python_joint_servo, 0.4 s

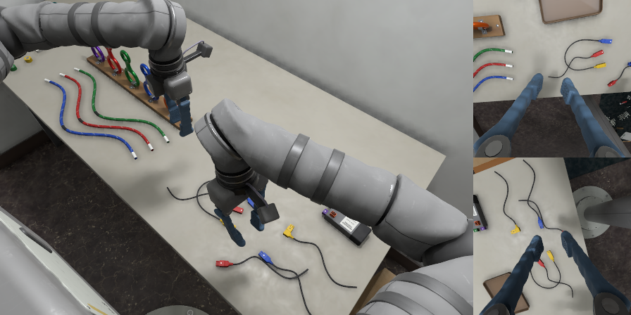R joints 82 23 -88 122 -140 132 -25, 351 -76 940, -6 -22 -97, -97 23 1, 34. L joints 80 48 -76 117 128 -122 91, 460 197 978, 1 -1 -100, -33 -94 0, 34. Camera 134 -207 1525, 48 35 -81, 60 -80 1
right.servo_j([1.437, 0.402, -1.539, 2.136, -2.436, 2.304, -0.444])
right.gripper.move(0.034)
left.servo_j([1.392, 0.834, -1.320, 2.046, 2.240, -2.129, 1.591])
left.gripper.move(0.034)

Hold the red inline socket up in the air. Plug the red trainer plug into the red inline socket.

right.servo_j([1.192, 0.406, -1.429, 1.987, -2.430, 2.317, 0.330])
left.servo_j([1.257, 0.669, -1.309, 2.027, 2.085, -2.117, 1.375])
